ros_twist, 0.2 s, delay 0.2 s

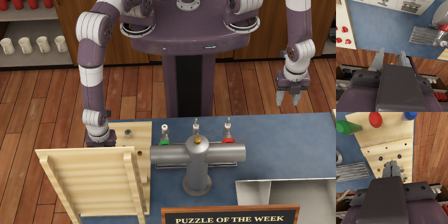R 447 -312 160, 0 -1 -100, 1 -100 1, 7. L 352 315 317, -1 0 -100, -1 -100 0, 44. Base. Camera 1235 -34 1326, -64 -4 -76, 0 100 -5

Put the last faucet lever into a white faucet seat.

right_twist: {linear: {x: -0.049, y: 0.172, z: 0.148}, angular: {x: 0.00, y: 0.00, z: 0.00}}
right_gripper: {position: 0.000}
left_twist: {linear: {x: 0.000, y: 0.000, z: 0.000}, angular: {x: 0.00, y: 0.00, z: 0.00}}
left_gripper: {position: 0.044}
cmd_vel: {linear: {x: 0.000, y: 0.000}, angular: {z: 0.00}}
